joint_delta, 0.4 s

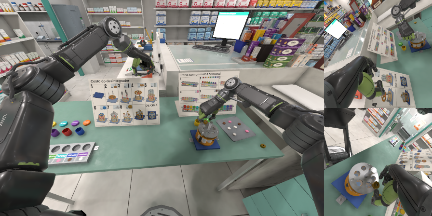R joints 88 25 -92 50 128 -89 -95, 552 -145 107, 0 0 -100, -47 88 0, 20, tips 17 22 106, 17 71 107, 6 43 74, -10 40 66, -22 39 59. L joints 105 38 -80 64 106 -77 -21, 604 201 321, 0 -1 -100, -64 77 0, 16, tips 17 -25 107, 17 -69 108, 7 -44 74, -10 -41 66, -21 -39 60. Torso joints 459. Base. Camera 108 16 557, 74 14 -66, 19 -98 0

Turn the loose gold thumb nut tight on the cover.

R488465501443491458430497t500501500i500496500m500500500r500500500l500501500 L500500500500500500500501t499500500i500501500m500500499r500500500l500500500 B500500500
